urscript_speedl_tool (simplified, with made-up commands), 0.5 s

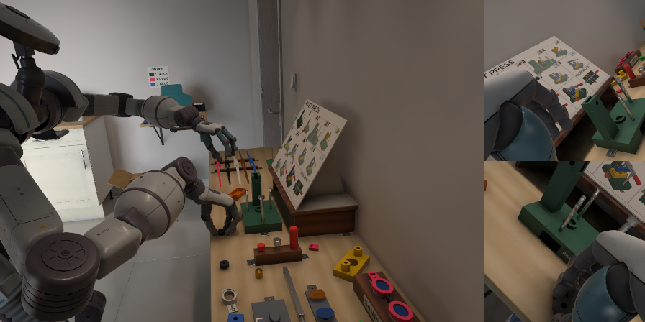R -104 560 999, 0 100 1, 94 0 35, 19, tips 22 39 152, 34 79 155, 9 78 154. L -94 404 1305, 39 87 -30, -70 50 51, 45, tips 21 -26 153, 33 -91 155, 9 -90 154. Base. Camera 580, -2 31 95, 100 6 0

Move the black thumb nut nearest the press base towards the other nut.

right: speedl(in_tool([0.000, 0.000, 0.000, 0.00, 0.00, 0.00]), a=5)
right: rq_move(207)
right: set_thumb([-0.002, -0.021, 0.005])
right: set_index([0.002, 0.012, 0.002])
right: set_middle([0.000, 0.009, 0.002])
left: speedl(in_tool([0.000, 0.000, 0.000, 0.00, 0.00, 0.00]), a=5)
left: rq_move(159)
left: set_thumb([0.000, 0.000, 0.000])
left: set_index([0.000, 0.000, 0.000])
left: set_middle([0.000, 0.000, 0.000])
set_base([0.000, 0.000, 0.000])
